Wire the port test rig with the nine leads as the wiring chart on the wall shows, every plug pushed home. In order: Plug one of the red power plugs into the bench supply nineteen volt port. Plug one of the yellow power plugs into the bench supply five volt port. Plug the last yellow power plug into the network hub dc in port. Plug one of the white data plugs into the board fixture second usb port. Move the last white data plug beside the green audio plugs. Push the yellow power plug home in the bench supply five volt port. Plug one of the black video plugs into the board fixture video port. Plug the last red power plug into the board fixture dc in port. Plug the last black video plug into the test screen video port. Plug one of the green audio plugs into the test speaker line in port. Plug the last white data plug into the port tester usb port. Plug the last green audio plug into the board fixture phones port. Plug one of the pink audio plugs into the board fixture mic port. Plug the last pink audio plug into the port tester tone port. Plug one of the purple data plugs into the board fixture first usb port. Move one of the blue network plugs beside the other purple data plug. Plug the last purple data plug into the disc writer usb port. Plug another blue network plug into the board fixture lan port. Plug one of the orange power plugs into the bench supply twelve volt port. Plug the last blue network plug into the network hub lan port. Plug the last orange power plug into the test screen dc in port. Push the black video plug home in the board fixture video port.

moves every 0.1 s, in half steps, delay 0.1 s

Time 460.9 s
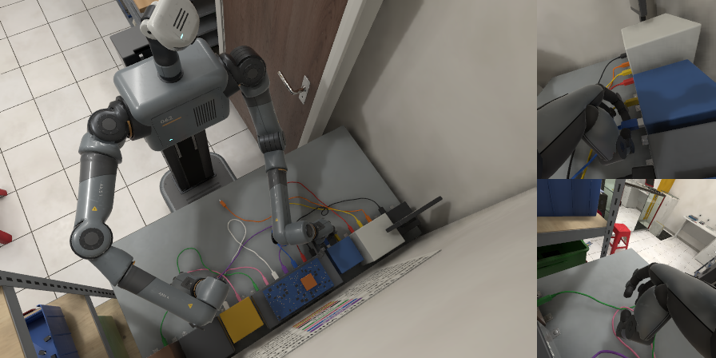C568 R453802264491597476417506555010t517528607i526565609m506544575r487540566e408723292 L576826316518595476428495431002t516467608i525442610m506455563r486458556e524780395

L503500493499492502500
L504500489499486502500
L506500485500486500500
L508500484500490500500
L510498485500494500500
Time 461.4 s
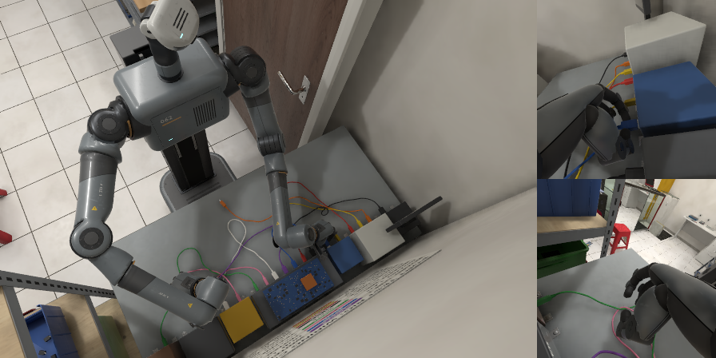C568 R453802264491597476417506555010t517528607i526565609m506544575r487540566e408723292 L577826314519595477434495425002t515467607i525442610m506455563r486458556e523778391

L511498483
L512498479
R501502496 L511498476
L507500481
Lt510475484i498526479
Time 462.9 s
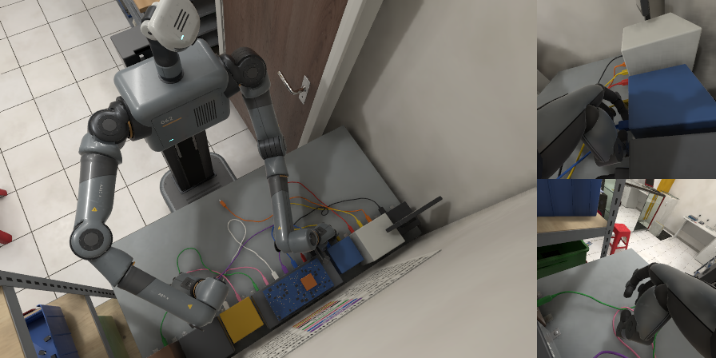C568 R453802264491597477417506555010t517528607i526565609m506544575r487540566e407723292 L577826313520595477436495424004t510468606i525439610m506455563r486458556e523777389

L486496531495500496500t505503501i500496500m500502507r500501505
L490500520t504501501i500499500m500501507r500501506
Lt503500501i500501500m500500505r500501505
L499500497m500499504r500501504
hold
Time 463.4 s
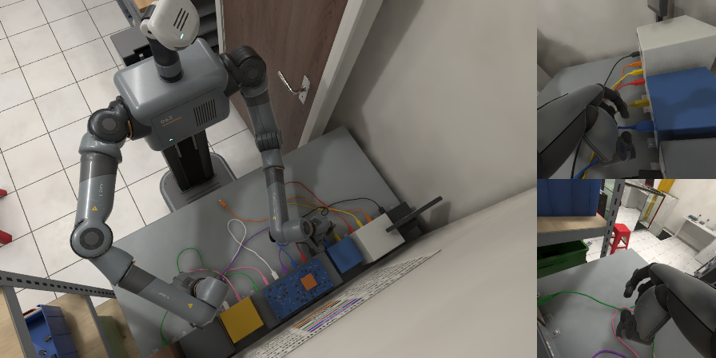C568 R453802264491597476417506555010t517528607i526565609m506544575r487540566e408723292 L575825319522594473436494424010t516472607i526435609m506457572r487460564e521782397

L500498500r500500501
L499486504r500500501e507498505
L496472505500502500500e510500508
L489456513499508502500
L481446523501518503500
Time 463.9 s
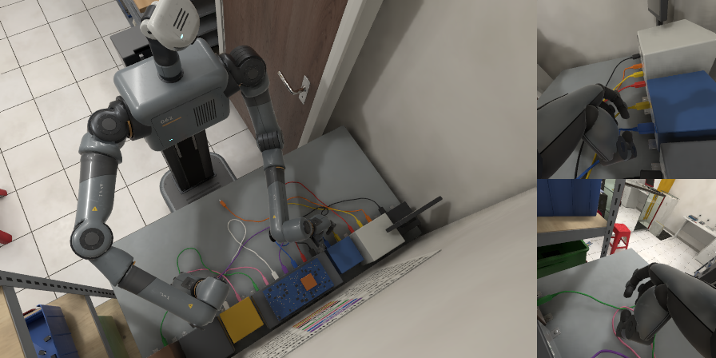C568 R453802264491597476417506555010t517528607i526565609m506544575r487540566e408723292 L574823319522594473436494424010t517472608i526435609m506456574r487460566e522782398

L473442526503532503500
L466446528505546504500
L464452527506554502500
L463458522506556502500e519506561
L467460519507554503500e524500554
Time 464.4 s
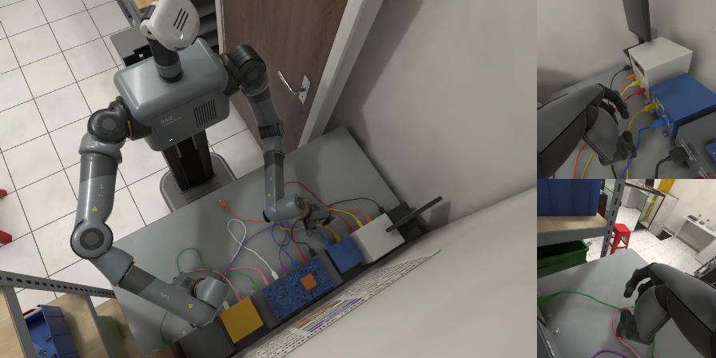C568 R453802264491597477417506555010t517528607i526565609m506544575r487540566e408723292 L566807325510595470413493450010t517472608i526435609m506456574r487460567e524786411

L469464518507550503500e521496547
L480476512504532501500
hold
hold
hold
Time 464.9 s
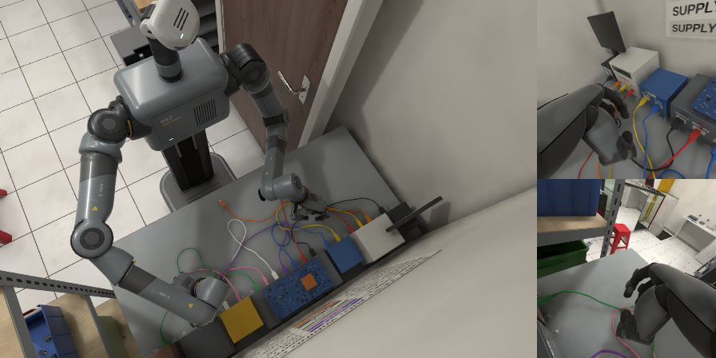C568 R453802264491597476417506555010t517528607i526565609m506544575r487540566e408723292 L559799329498596472402493483010t517472608i526435609m506456574r487460567e528785421

L500500500
hold
L496502500501504503500
L487510499505512504500
L475520499510522506500
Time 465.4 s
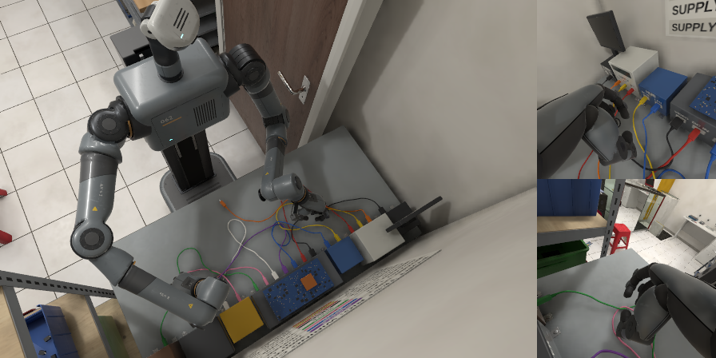C568 R453802264491597476417506555010t517528607i526565609m506544575r487540566e408723292 L559800329497596473402492484010t517472608i526435609m506456574r487460567e528785421

L461528500513534509500e492506510
L450534502516546515500e487508512
L437538503519558518500e486506514
L423540505519568518500e485506516
L415542508516576519500e484506520
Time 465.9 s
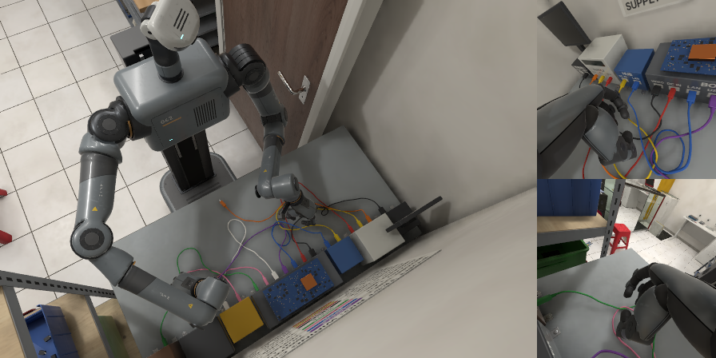C568 R453802264491597476417506555010t517528607i526565609m506544575r487540566e408723292 L547808330479597491404481519010t517472608i526435609m506456574r487460567e526787424

L409540514514582520500e482506523
L403534518507586520500e482506525
L400528521501588520500e482508525
L401522522497588520500e480506524
L405516523490584520500e481504523
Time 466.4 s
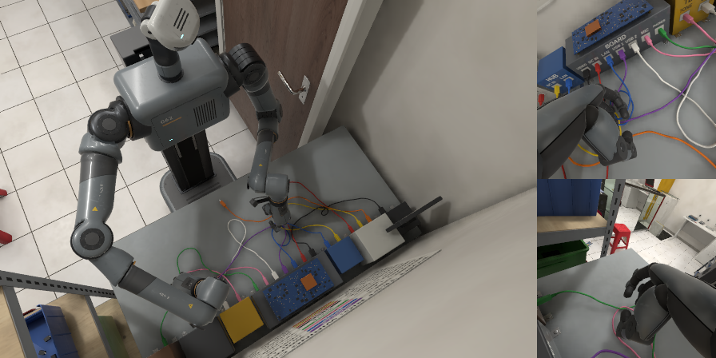C568 R453802264491597477417506555010t517528607i526565609m506544575r487540566e408723292 L521817335468592522449463578010t517472608i526435609m506456574r487460567e521788430

L410510523484578520500e481504523
L419506522480572518500e481504521
L426500519478564517500e484502520
L438498517479552515500e485502516
L447496514480542512500e488502515
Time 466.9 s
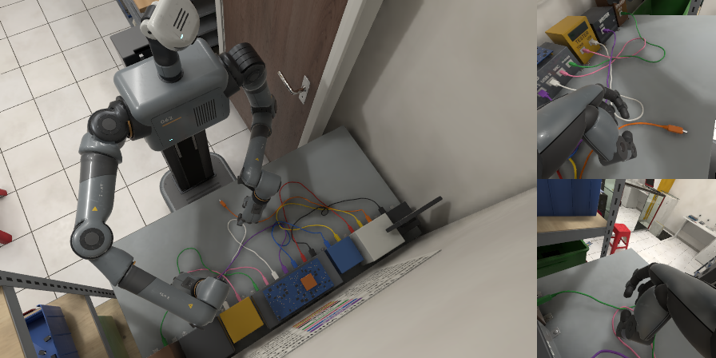C568 R453802264491597476417506555010t517528607i526565609m506544575r487540566e408723292 L497820341472591530520475595010t517472608i526435609m506456574r487460567e516789436

L460496510484532509500e491500512
L474496507489522506500e493500506
L485496505494512504500
hold
L500500500499500502500
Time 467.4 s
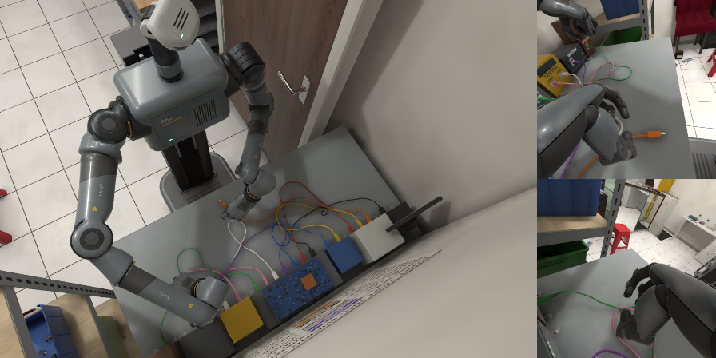C568 R453802264491597476417506555010t517528607i526565609m506544575r487540566e408723292 L487818344473593525547490588010t517472608i526435609m506456574r487460567e514790439

hold
hold
L493518508500502500500
L483536515500504500500
L482540519500504500500
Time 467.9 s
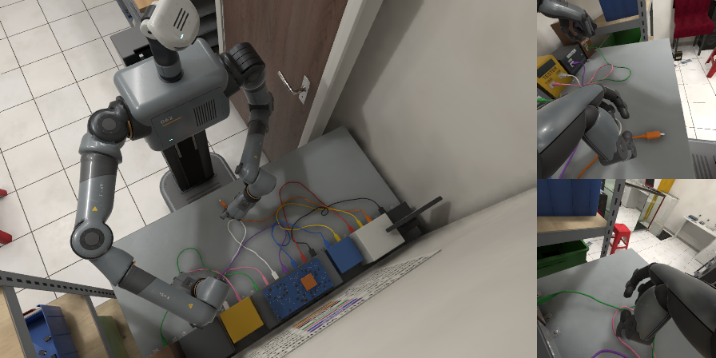C568 R453802264491597476417506555010t517528607i526565609m506544575r487540566e408723292 L487819344472593524547491588010t517472608i526435609m506456574r487460567e514789439

L485536516500504500500
L486534514500504500500
L487530512500504500500
L490526509500504500500
L493524508500504500500
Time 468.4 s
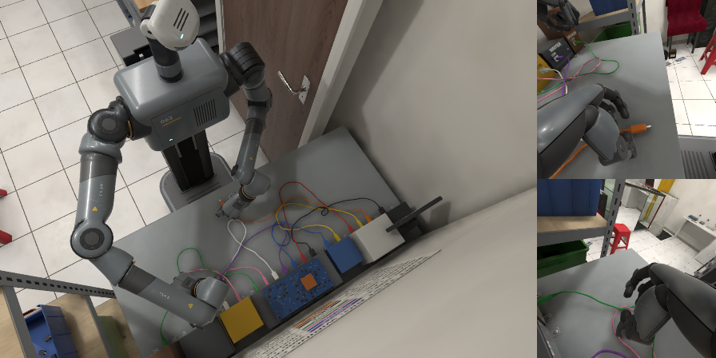C568 R453802264491597476417506555010t517528607i526565609m506544575r487540566e408723292 L482830348473593526551491586010t517472608i526435609m506456574r487460567e512789444

L493520508500504500500
L493516506500504500500
hold
L500502500
hold
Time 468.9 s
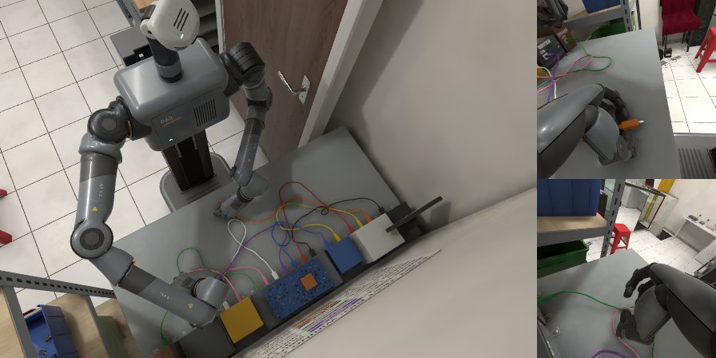C568 R453802264491597476417506555010t517528607i526565609m506544575r487540566e408723292 L480835350474593527554491584010t517472608i526435609m506456574r487460567e512789444

hold
Lt500495500i499505500
hold
Li499505500
Li499505500
Li499505500
Lt500498500i499505500
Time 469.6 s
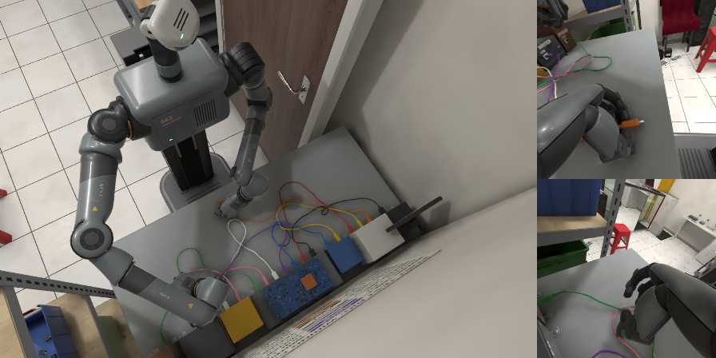C568 R453802264491597476417506555010t517528607i526565609m506544575r487540566e408723292 L480835350474593527554491584003t517468608i525440609m506456574r487460567e512789444

Lt501497498i500504497
Lt502486492i499513490m500500498r500500498
Lt504477486i498521483m500500497r500500497
Lt504480489i499518486
Lt503482491i499517489m500500497r500500497
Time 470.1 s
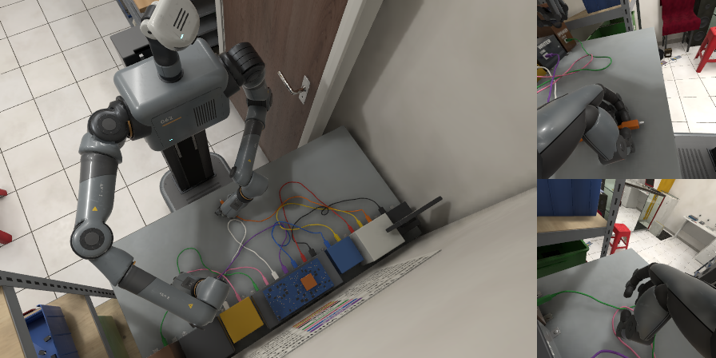C568 R453802264491597476417506555010t517528607i526565609m506544575r487540566e408723292 L480835350474593527554491584000t517466607i525444609m506456573r487460565e512789444

Lt502487494i499514492m500500497r500500497
Lt502488494i499513492m500500497
Li499513492m500500497r500500497
hold
L505492504498500499500m500500497r500499497
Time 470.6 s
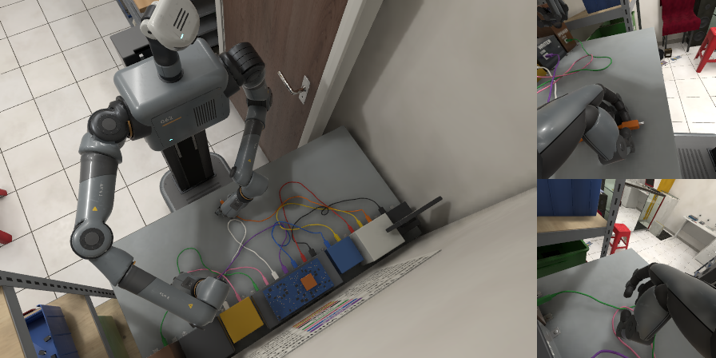C568 R453802264491597476417506555010t517528607i526565609m506544575r487540566e408723292 L480835350474593527554491584000t517466607i525444609m506456568r487460561e512789444

L515478510495496502500
L528466517492490503500m500500497r500499498
L541462522492482503500e491488546
L556466526495472502500e483484556
L570474529497464501500t503486494i499514491m500499499r500499499e477480560
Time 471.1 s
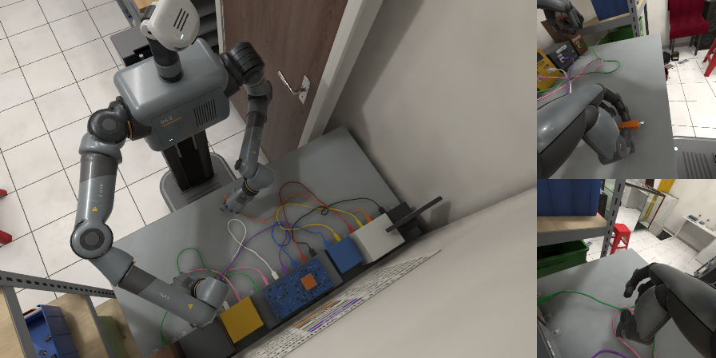C568 R453802264491597477417506555010t517528607i526565609m506544575r487540566e408723292 L486828353471594520547496588000t517466607i525444609m506456564r487459557e512787452

L584482532497456501500t503483492i499517489e470478561
L594484534500450500500t504481490i499519487r500499499e464476559
L598484536500446500500t504478488i498521484e460478549
L600484534500444500500t505476485i498523481e457480539
L602486531500448500500t505473483i498525479e463488522
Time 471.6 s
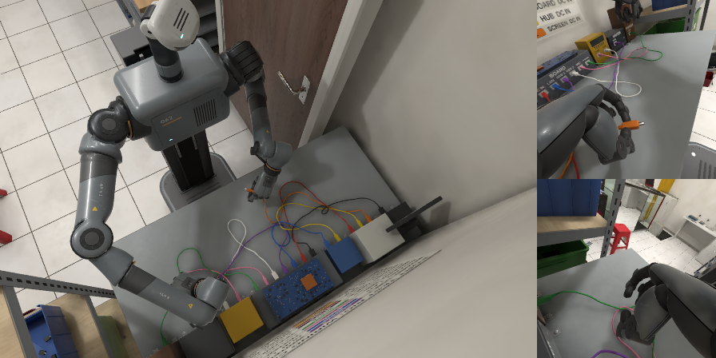C568 R453802264491597476417506555010t517528607i526565609m506544575r487540566e408723292 L510822361465593504505498600000t517466607i525444609m506455563r486458556e503781468

L604486525500450500500t506474483
L605488521500450500500i498525478
L607488518501450498500
L605488517501452498500
L603488516501452498500
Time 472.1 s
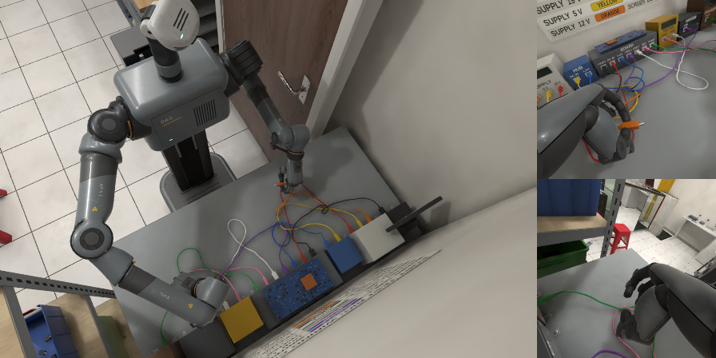C568 R453802264491597476417506555010t517528607i526565609m506544575r487540566e408723292 L539819368467593487457497590000t516466607i525444610m506455563r486457556e496780470

L606490515500450500500
L606492515500448500500
L605494512501446498500
L605496511501444498500e520518460
L604498508499444497500e527518459
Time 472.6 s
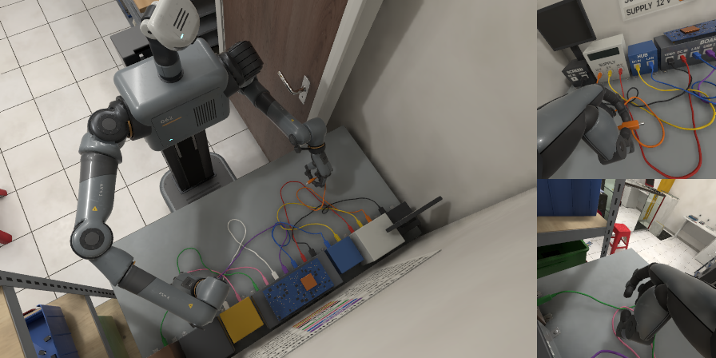C568 R453802264491597476417506555010t517528607i526565609m506544575r487540566e408723292 L568816372476593473420497560000t516466608i525444610m506455563r486457556e497785460

L604498508499442497500e534516457
L604498508500442500500e543512456
L606498509501442498500e542512441
L606498509501440498500e541514426
L603498505501442498500
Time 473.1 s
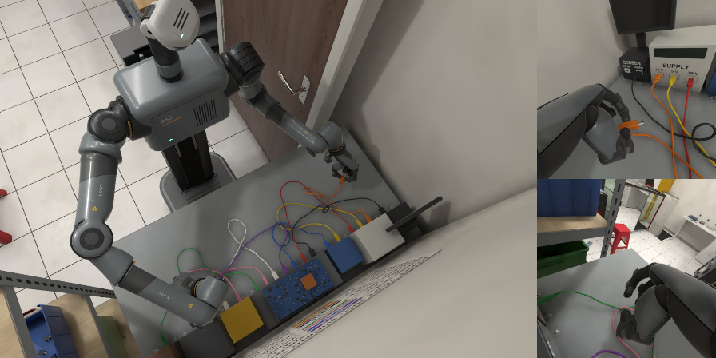C568 R453802264491597476417506555010t517528607i526565609m506544575r487540566e408723292 L598816375494593465401497510000t516466608i525444610m506455563r486457556e507789448

L604500502500442500500
L605502500499440502500
L596508485500444506500
L581518463499450513500
L564526450497458518500
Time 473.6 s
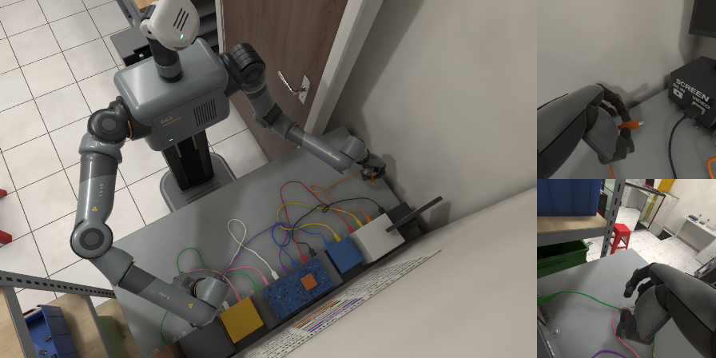C568 R453802264491597476417506555010t517528607i526565609m506544575r487540566e408723292 L626817376509593466410493457000t516466607i525444610m506455563r486457556e523788425

L548526448495466519500
L536524452494474517500
L527520457495480513500
L518514470496486509500
hold
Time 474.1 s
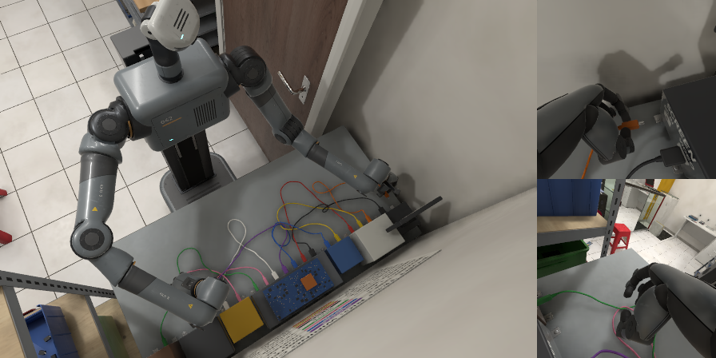C568 R453802264491597476417506555010t517528607i526565609m506544575r487540566e408723292 L639825363504593464429477433000t516466607i525444610m506455563r486457556e539776404

Lt506475485i498524479
Lt505479488i498521483m500500499r500499499
Lt505483491i499518486m500499498r500499498
L502500494t504488494i499514490
L508504486498500499500m500500499r500499500
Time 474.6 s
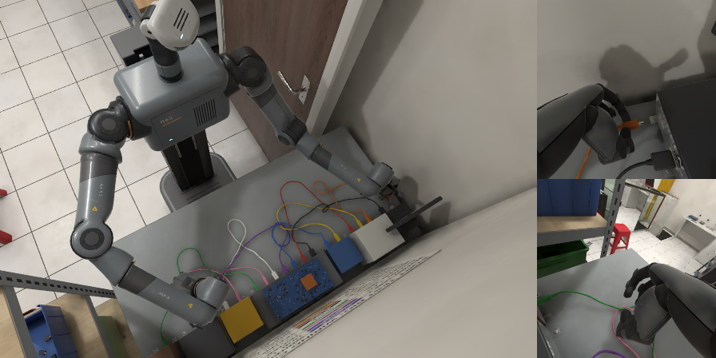C568 R453802264491597476417506555010t517528607i526565609m506544575r487540566e408723292 L640825362504593463432476431000t517466608i525444610m506455563r486457555e540774402

L511504483m500501501r500500501
L510502485
L508500486
L507500488
L506500490498502499500
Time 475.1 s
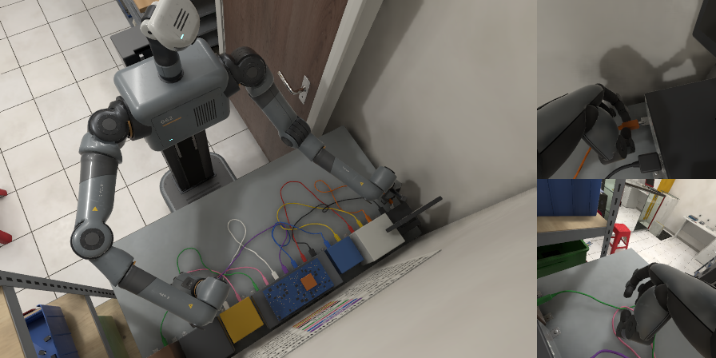C568 R454802264491597476417506555010t517528607i526565609m506544575r487540566e408723292 L642826357504593463431475431000t517466607i525444609m506455563r486457556e543770399

L506498490
L505500491
L506498490t503486493i499515489r500500501
L506496490t504484492i499517487
Lt505481490i499519485
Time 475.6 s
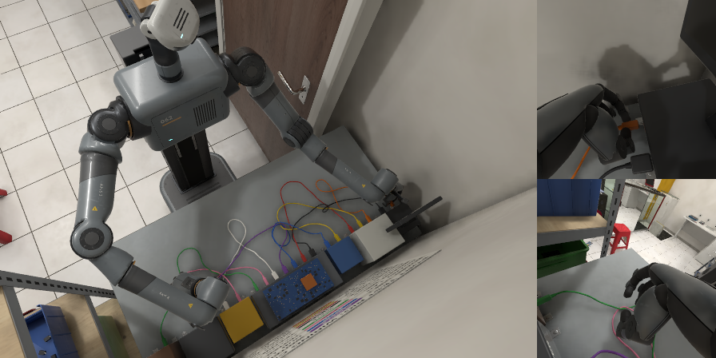C568 R453802264491597476417506555010t517528607i526565609m506544575r487540566e408723292 L644827355504592462431475432000t517466607i525444609m506455563r486457556e545768398

R499502497 L501500492t506478488i499521483
L501500492t506476486i498523480
Lt507474484i498525478
R500500500
hold
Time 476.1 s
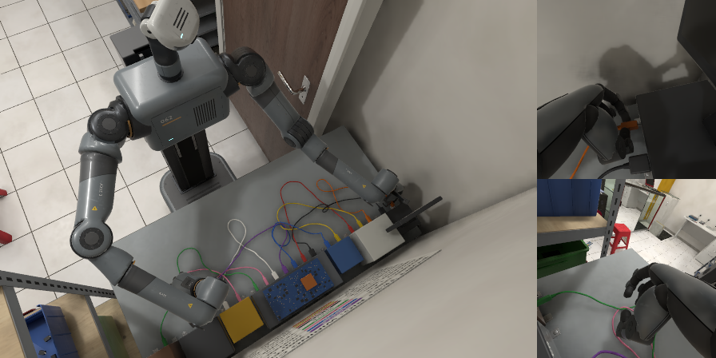C568 R453802264491597476417506555010t517528607i526565609m506544575r487540566e408723292 L644826355504592462431475432000t515466607i525444609m506455563r486457557e545767397

hold
hold
hold
hold
R503500499 L501500496
hold
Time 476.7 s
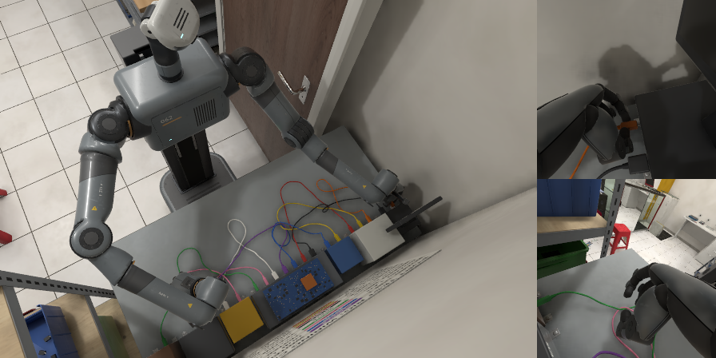C568 R453802264491597476417506555010t517528607i526565609m506544575r487540566e407723292 L644826355504592462431475432000t515465607i525444609m506455563r486457557e545767397

hold
hold
hold
hold
hold
hold
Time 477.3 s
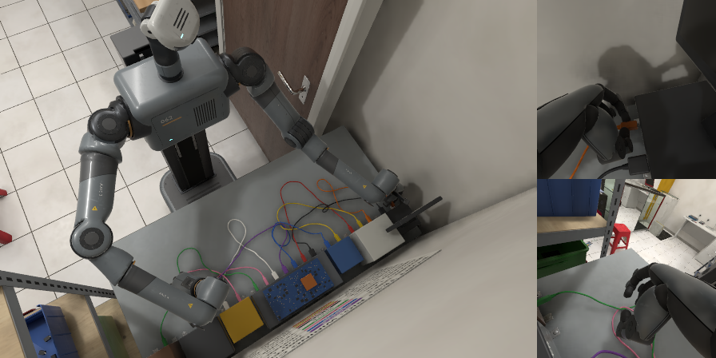C568 R453801264491597476417506555010t517528607i526565609m506544575r487540566e408723292 L644826355504592462431475432000t515465607i525445609m506455563r486457557e545767397

hold
hold
hold
L501498492
L503498486
L505498482
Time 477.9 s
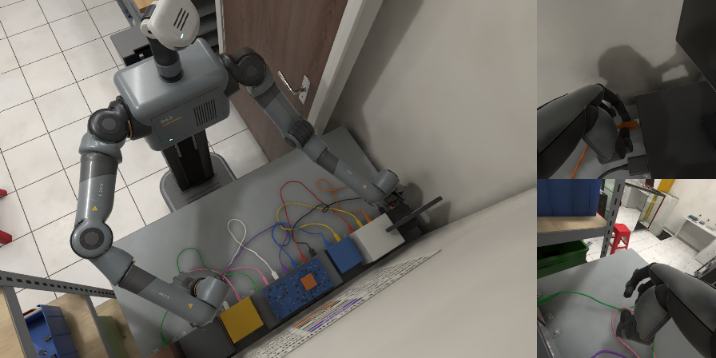C568 R453801264491597476417506555010t517528607i526565609m506544575r487540566e408723292 L644826355504592462431475432000t515465607i525445609m506455563r486457557e546767397

L507498477
R499502497 L506498472
L507498471t511476485i498525477
R500504496 L504496472t510476484i498524479
R500504494 L504496474
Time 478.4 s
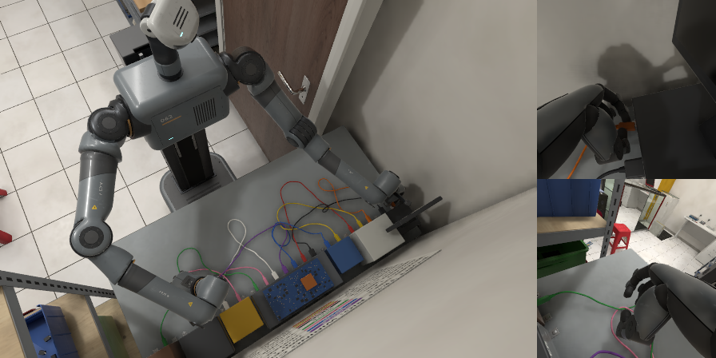C568 R453801265491597476417506555010t517528607i526565609m506544575r487540566e408723292 L646827354504593462432475431000t511464606i525445609m506455563r486457557e547764395

R500504494
hold
hold
hold
L498496482499496497500
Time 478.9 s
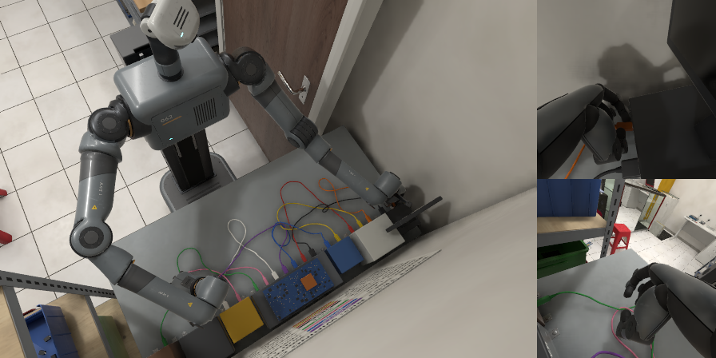C568 R453801264491597476417506555010t517528607i526565609m506544575r487540566e407723292 L646827353504593462432475431000t509462605i525444609m506455563r486457557e548763394

L496496483499490497500
L494496487500488500500
L494496489500490500500
L495498490500494500500
R501502498
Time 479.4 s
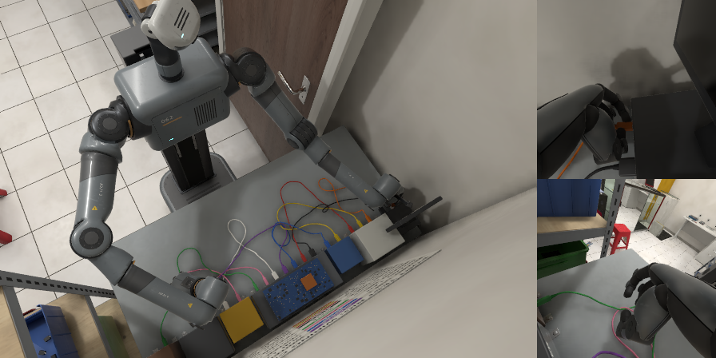C568 R453801264491597476417506555010t517528607i526565609m506544575r487540566e407723292 L645826353508592463438475425000t509462606i525444610m506455563r486457557e547763394

L497498490
R503502499 L499498491
hold
L499498487500498500500
R499500497 L499498485
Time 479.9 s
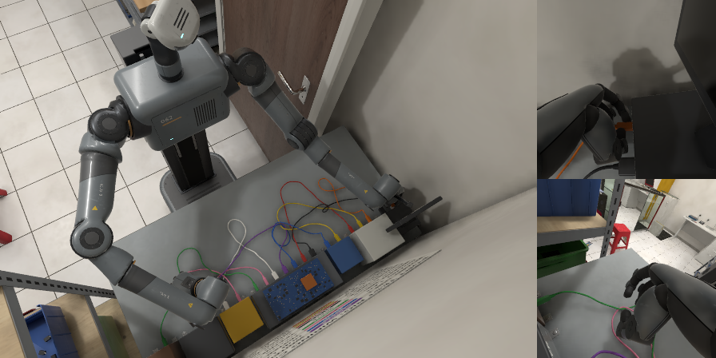C568 R453802264491597476417506555010t517528607i526565609m506544575r487540566e408723292 L645826353508593463439475425000t509463606i525444610m506455563r486457557e547763393

L503498482498498499500
L503498480498496499500
L505496476
L505496476501500498500
L503494475
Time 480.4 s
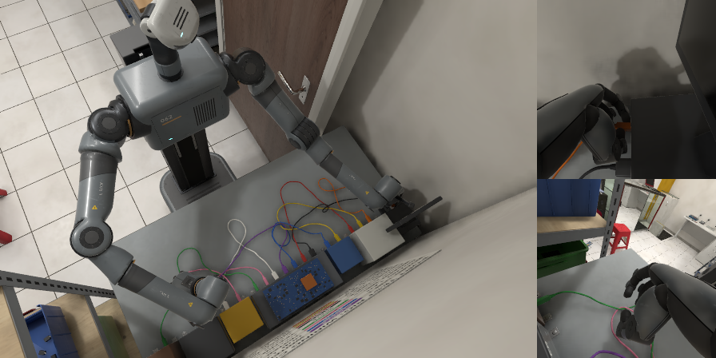C568 R453801265491597476417506555010t517528607i526565609m506544575r487540566e408723292 L646827353509593463442475422000t508462605i525444610m506455563r486457557e549760392

R500504496 L502494477
R498502495
L501494481
hold
Lt511483491i499520485
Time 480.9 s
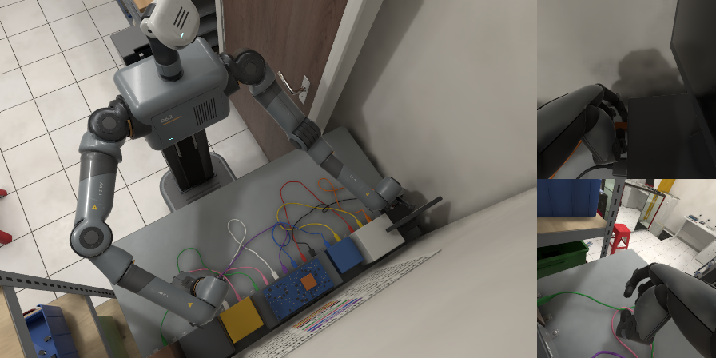C568 R453801264491597476417506555010t517528607i526565609m506544575r487540566e407723292 L646827352509593464442475422000t508462605i525444610m506455563r486457557e549759391

L499496485t504494497i499508495
L498496489t500501500i500499500
L498498493t500502500
R501502498 L497500503i500498500
R502502501 L492500514498506499500t500503500i500498500
